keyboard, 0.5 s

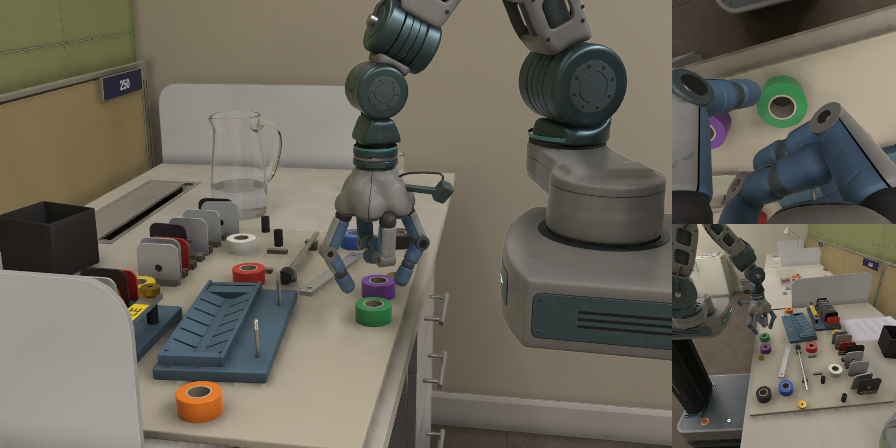R 50 403 1085, 0 100 0, -95 0 -32, 59, tips 0 -39 157, -18 0 123, 0 39 157, 22 0 94. Base. Camera 480, 0 29 96, 100 1 0

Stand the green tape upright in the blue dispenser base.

> f34
